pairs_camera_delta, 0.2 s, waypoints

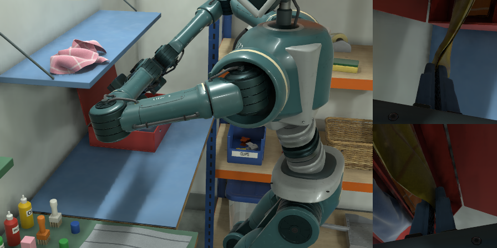R -178 -108 1772, -55 51 66, -72 -69 -7, 5. L -225 -40 1567, -58 51 64, 70 71 7, 3. Base. Camera 799, 0 -91 -42

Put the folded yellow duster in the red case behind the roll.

R: position x=-15 y=-22 z=+60 rotation rx=+0.2 ry=-1.3 rz=+0.0 grip=+2 | L: position x=+0 y=-24 z=+57 rotation rx=+0.5 ry=-1.2 rz=-0.4 grip=+2 | base forward=-1 left=+0 turn_left=+0.0
